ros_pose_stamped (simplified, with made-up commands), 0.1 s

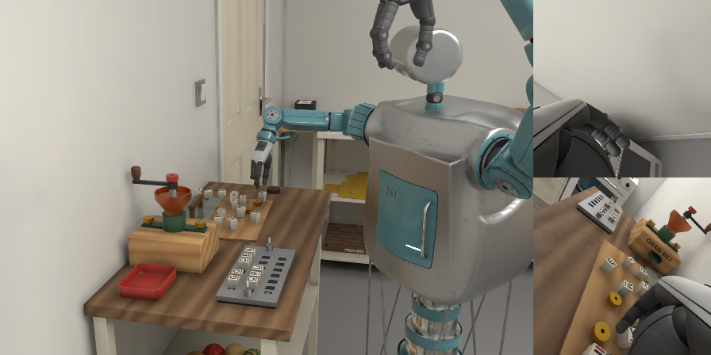R 220 -585 925, 1 0 -100, 82 57 1, 17, tips 15 24 124, 15 70 125, 6 43 74. L 451 300 1406, 0 0 -100, -100 0 0, 45, tips 15 -17 124, 21 -77 125, 4 -77 125. Base. Camera 985 899 1471, -45 -84 -30, -89 47 1
right_pose: {position: {x: 0.2205, y: -0.5855, z: 0.9250}, orientation: {x: 0.463, y: 0.887, z: 0.004, w: 0.003}}
right_gripper: {position: 0.0172}
right_thumb: {thumb_x: 0.0150, thumb_y: 0.0244, thumb_z: 0.1243}
right_index: {index_x: 0.0151, index_y: 0.0697, index_z: 0.1252}
right_middle: {middle_x: 0.0059, middle_y: 0.0434, middle_z: 0.0741}
left_pose: {position: {x: 0.4508, y: 0.3000, z: 1.4063}, orientation: {x: -0.707, y: 0.707, z: -0.001, w: 0.000}}
left_gripper: {position: 0.0446}
left_thumb: {thumb_x: 0.0152, thumb_y: -0.0172, thumb_z: 0.1241}
left_index: {index_x: 0.0210, index_y: -0.0766, index_z: 0.1254}
left_middle: {middle_x: 0.0042, middle_y: -0.0770, middle_z: 0.1251}
base: {forward: 0.0000, left: 0.0000, turn_left: 0.000}

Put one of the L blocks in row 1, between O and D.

right_pose: {position: {x: 0.2150, y: -0.5892, z: 0.9208}, orientation: {x: 0.438, y: 0.899, z: 0.001, w: 0.002}}
right_gripper: {position: 0.0174}
right_thumb: {thumb_x: 0.0152, thumb_y: 0.0247, thumb_z: 0.1243}
right_index: {index_x: 0.0150, index_y: 0.0688, index_z: 0.1251}
right_middle: {middle_x: 0.0062, middle_y: 0.0432, middle_z: 0.0738}
left_pose: {position: {x: 0.4512, y: 0.3002, z: 1.4060}, orientation: {x: -0.708, y: 0.707, z: 0.000, w: 0.000}}
left_gripper: {position: 0.0447}
left_thumb: {thumb_x: 0.0154, thumb_y: -0.0171, thumb_z: 0.1241}
left_index: {index_x: 0.0210, index_y: -0.0764, index_z: 0.1252}
left_middle: {middle_x: 0.0042, middle_y: -0.0774, middle_z: 0.1249}
base: {forward: 0.0001, left: 0.0002, turn_left: 0.000}
